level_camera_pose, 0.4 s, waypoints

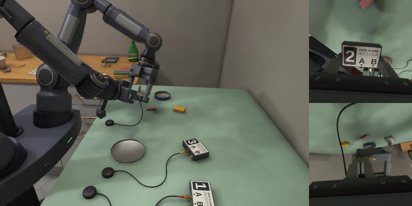R -68 346 719, 52 50 69, -80 0 60, 15. L -72 360 764, -30 87 -40, 80 0 -61, 84. Camera 467, 0 46 89, 100 -1 0
R483586430552550569420500560015 L482590441470587460580500439084

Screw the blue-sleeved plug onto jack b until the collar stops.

R483587430552550569420500560000 L482590441470587461580500439072
